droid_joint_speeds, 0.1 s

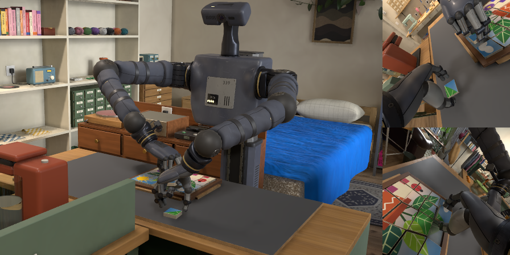R joints 96 25 -119 91 -36 26 117, 508 35 53, 0 20 -98, 1 98 20, 37, tips 15 21 124, 24 73 125, 6 73 125, -10 42 56, -22 42 51. L joints 85 22 -102 44 134 -65 -77, 662 136 43, 0 0 -100, -6 100 0, 54, tips 15 -12 124, 24 -82 125, 7 -82 125, -10 -40 66, -22 -39 60. Torso joints 693. Base. Camera 1718 781 540, -85 -48 -22, -50 87 3

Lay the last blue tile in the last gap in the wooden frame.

[-0.06, -0.02, -0.01, -0.02, -0.01, -0.04, -0.03, 0.77, 0.000, 0.000, 0.000, 0.000, 0.000, 0.000, 0.000, 0.000, 0.000, 0.000, 0.000, 0.000, 0.000, 0.000, 0.000, -0.08, -0.01, 0.03, -0.02, -0.03, 0.05, -0.04, 0.49, 0.000, -0.015, 0.000, -0.005, 0.016, 0.000, 0.000, 0.000, 0.000, 0.000, 0.000, 0.000, 0.000, 0.000, 0.000, 0.000, 0.000, 0.000, 0.00]
